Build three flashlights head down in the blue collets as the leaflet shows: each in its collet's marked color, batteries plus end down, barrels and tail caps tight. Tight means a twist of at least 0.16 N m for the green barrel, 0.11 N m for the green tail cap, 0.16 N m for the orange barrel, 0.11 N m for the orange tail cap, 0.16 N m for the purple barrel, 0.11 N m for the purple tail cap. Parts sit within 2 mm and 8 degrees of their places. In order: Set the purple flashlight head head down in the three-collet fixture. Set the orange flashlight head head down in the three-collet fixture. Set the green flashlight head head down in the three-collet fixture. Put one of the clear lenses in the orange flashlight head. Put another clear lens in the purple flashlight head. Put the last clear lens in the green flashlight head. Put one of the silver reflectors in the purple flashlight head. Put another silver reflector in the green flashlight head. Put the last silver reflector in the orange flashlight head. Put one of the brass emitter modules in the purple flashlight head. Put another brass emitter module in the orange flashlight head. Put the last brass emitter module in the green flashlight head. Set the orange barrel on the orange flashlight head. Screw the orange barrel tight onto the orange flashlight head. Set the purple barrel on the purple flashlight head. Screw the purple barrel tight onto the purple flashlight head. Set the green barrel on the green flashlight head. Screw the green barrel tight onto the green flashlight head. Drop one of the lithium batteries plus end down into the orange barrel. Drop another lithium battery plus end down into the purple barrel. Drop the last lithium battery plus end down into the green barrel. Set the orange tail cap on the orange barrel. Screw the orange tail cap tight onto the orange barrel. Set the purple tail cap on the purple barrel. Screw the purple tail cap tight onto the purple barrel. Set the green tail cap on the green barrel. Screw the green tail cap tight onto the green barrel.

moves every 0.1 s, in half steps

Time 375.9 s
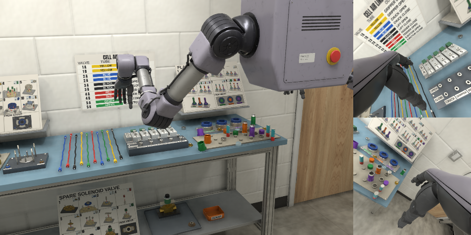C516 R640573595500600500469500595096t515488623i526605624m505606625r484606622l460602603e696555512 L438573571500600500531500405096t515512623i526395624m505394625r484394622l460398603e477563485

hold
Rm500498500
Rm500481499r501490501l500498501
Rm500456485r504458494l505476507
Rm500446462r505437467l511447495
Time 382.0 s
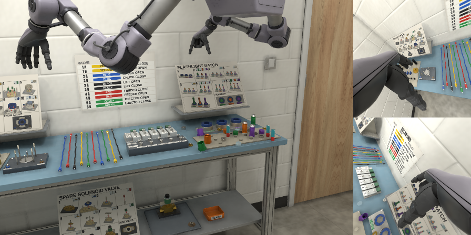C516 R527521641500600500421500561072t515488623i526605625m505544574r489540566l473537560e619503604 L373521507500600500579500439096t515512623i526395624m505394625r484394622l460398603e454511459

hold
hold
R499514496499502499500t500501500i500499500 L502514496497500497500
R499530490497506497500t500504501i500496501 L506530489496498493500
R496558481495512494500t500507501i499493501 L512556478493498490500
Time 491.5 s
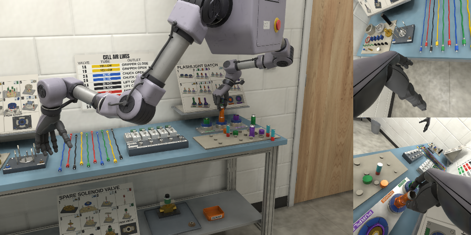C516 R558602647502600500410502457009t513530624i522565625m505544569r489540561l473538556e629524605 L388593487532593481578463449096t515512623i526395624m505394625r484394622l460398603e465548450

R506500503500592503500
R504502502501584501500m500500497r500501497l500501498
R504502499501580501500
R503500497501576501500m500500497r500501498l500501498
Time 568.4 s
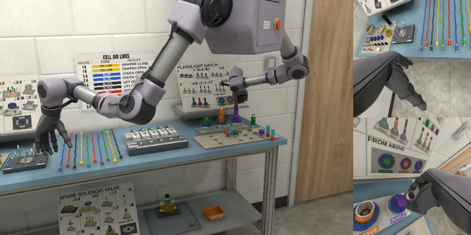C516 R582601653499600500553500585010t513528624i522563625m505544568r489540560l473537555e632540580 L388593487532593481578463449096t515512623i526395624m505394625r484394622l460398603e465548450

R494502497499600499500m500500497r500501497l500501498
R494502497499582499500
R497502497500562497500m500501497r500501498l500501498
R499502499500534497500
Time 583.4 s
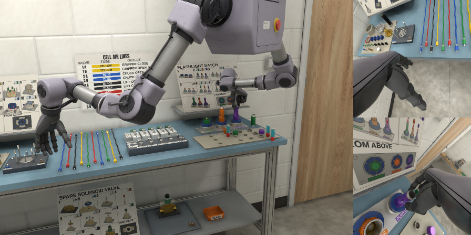C516 R581602652500600500568500573018t514524624i522569626m505544564r488542557l473539552e625546579 L388593487532593481578463449096t515512623i526395624m505394625r484394622l460398603e465548450

R504498504501400501500i500502500m500500506r500498506
R501498504501402501500m500500506r500499506l500499504
R500498506501402501500m500499505l500499503
R500498506501400501500r500500502
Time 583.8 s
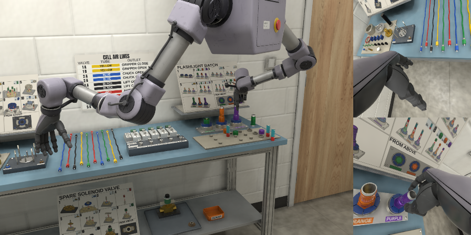C516 R582602653501600501504499600021t515521624i523571626m505543572r489540565l473538558e644525585 L388593487532593481578463449096t515512623i526395624m505394625r484394622l460398603e465548450

R500498506500404503500i500500499m500500502r500500501
R497498503499418501500r500500501l500500501
R496500501499436501500
R497502500497464503500
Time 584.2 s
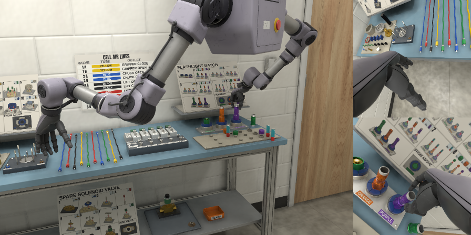C516 R581601654500600501449499586021t515521624i523571625m505543574r489540566l473537560e647501601 L388593487532593481578463449096t515512623i526395624m505394625r484394622l460398603e465548451

hold
hold
R500500500500500500500
hold
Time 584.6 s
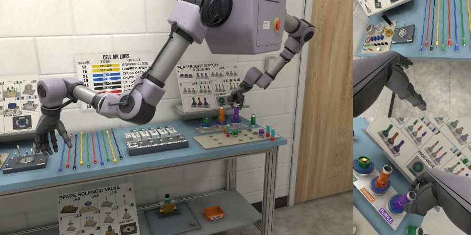C516 R581602654500600500444500583021t515521624i523571625m505543574r489540566l473537560e646498603 L388593487532593481578463449096t515512623i526395624m505394625r484394622l460398603e465548450

Rt500502500
R500500500500502500500t500505500i500496500
Rt500505500
R500500500500502500500t500505500i500496500
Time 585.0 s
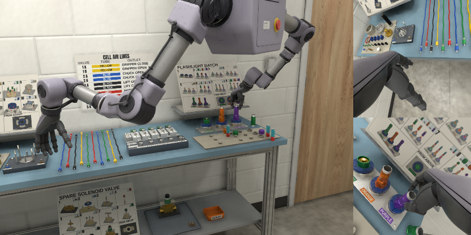C516 R581602654500600500445500583016t515525624i522568625m505543574r489540566l473537560e646498603 L388593487532593481578463449096t515512623i526395624m505394625r484394622l460398603e465548450

Rt500504500i500496500
Rt500504500
R500500500500502500500t500499500i500499500
R500500500500514500500t501504499i500497499l500500499
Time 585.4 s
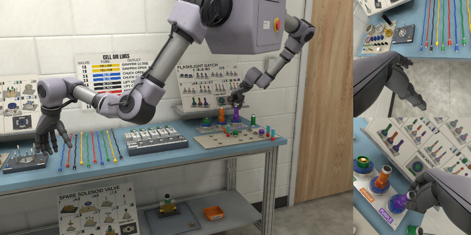C516 R581602654500600500445500584012t515528625i522566625m505543574r489540566l473537560e646498603 L388593487532593481578463449096t515512623i526395624m505394625r484394622l460398603e465548450

R500500500500530500500t501509498i500493498m500500497r500500498l500500498
R501500499500550500500t501512497i499490497r500500497l500500497
R500500497500562500500m500500497r500500497
R499502496500558500500t502511497i499490497m500500497r500500497l500500498
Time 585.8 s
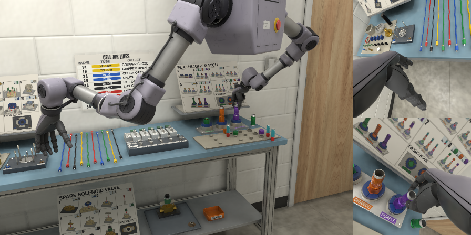C516 R581602654499600500468500595010t514529624i522565625m505544571r489540564l473537557e648510594 L388593487532593481578463449096t515512623i526395624m505394625r484394622l460398603e465548450

R499502496500546500500m500500497r500500497l500500498
R501500499500526497500t504510497m500500497r500500497l500500498
Rm500500497r500500497l500500498
hold
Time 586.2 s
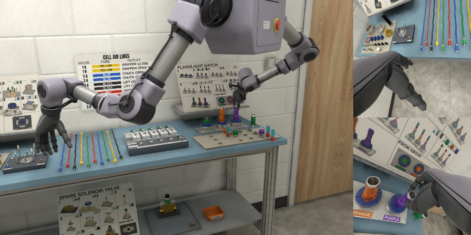C516 R581602653500600500494500600010t513530624i522565625m505544568r489540560l473537555e646520588 L388593487532593481578463449096t515512623i526395624m505394625r484394622l460398603e465548450

Rm500500497r500501498l500501498
Rt504514496i499486496
Rt505525491i498476490m500501498r500502499l500501499
R500500500500504500500t506534485i497468484l500501499
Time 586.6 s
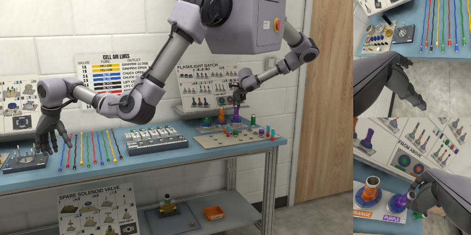C516 R581602653500600500494500600009t514530624i522564625m505544564r488541557l473538552e646520588 L388593487532593481578463449096t515512623i526395624m505394625r484394622l460398603e465548450

R500500500500508500500m500501499r500501499
R500500500500516500500t507534485i497468484r500501499l500501499
R501500499500526500500l500501499
R500500497500534500500
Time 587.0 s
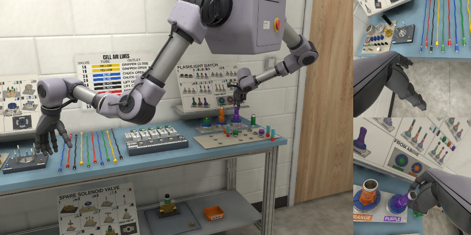C516 R582602653500600500506500600008t511531623i522563625m505545563r488543556l472540551e644524585 L388593487532593481578463449096t515512623i526395624m505394625r484394622l460398603e465548450

R500500497500536500500
R499500499500540500500t511533485m500500499
R499500499500540500500
R497500497499538499500
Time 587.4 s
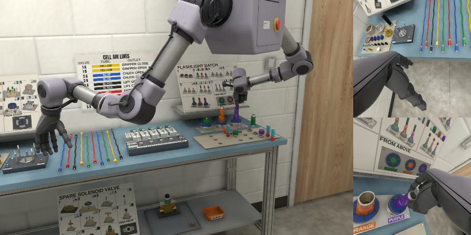C516 R581602653499600500532500595008t511531623i522563625m505545563r488543556l472540551e638534581 L388593487532593481578463449096t515512623i526395624m505394625r484394622l460398603e465548451

R500500497499538499500
R500500497499538499500t512534485
R497500497500538500500
R497500497500540500500
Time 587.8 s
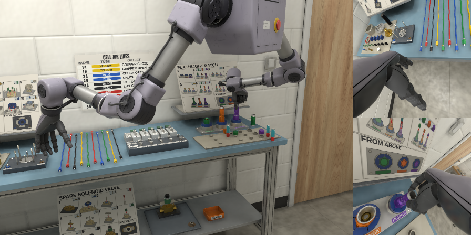C516 R581602653500600500557500582009t513531624i522564625m505545562r488543556l472540551e630542579 L388593487532593481578463449096t515512623i526395624m505394625r484394622l460398603e465548451

R499502499499540499500
R499502499499540499500
R499500499500540500500
R497500497500538500500
